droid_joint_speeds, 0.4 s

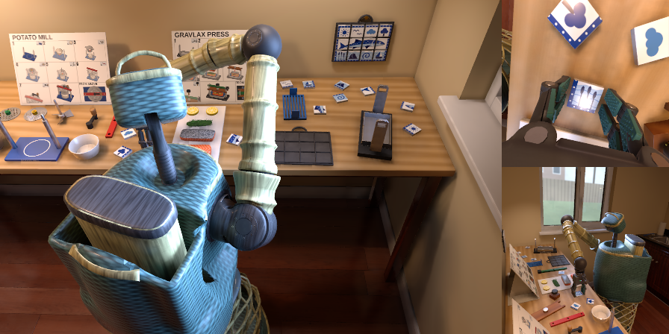R joints 131 -8 80 110 -54 -64 -5, 365 320 21, 0 0 -100, 93 36 0, 62. Torso joints 428. Base. Camera -516 -502 997, 64 29 -71, 38 -92 -4

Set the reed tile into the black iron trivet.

[0.00, 0.00, 0.00, 0.00, 0.00, 0.00, 0.00, 0.65, 0.000, 0.000, 0.000, 0.000]
